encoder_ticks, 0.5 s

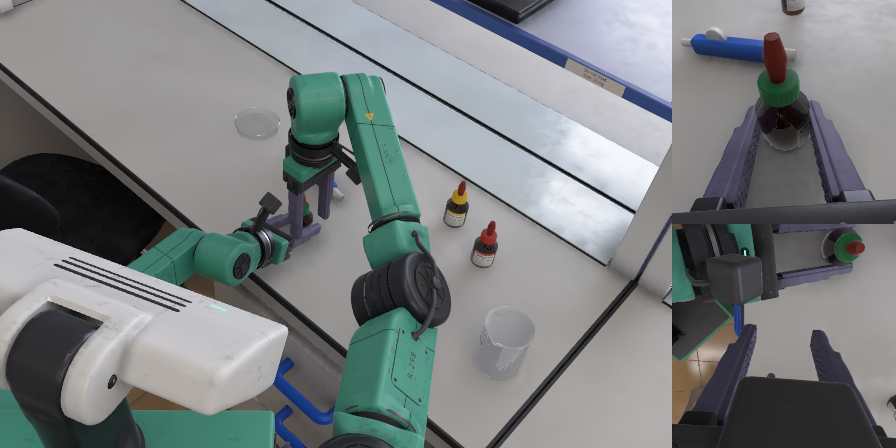R joints 80 19 -45 44 -129 110 149, 573 -164 136, 0 0 -100, 71 -71 0, 48. L joints 59 -8 -57 29 -127 15 -10, 673 -155 21, 74 -51 -44, -57 -82 0, 38. Torso joints 732. Camera -187 -139 949, 68 -6 -73, -3 -100 5
2963,2268,1541,2550,582,3304,3740,48,2715,1961,1399,2381,600,2216,1936,38,732

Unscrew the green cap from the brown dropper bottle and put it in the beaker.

2963,2269,1541,2551,582,3304,3741,48,2695,2022,1388,2498,586,2261,1961,29,732
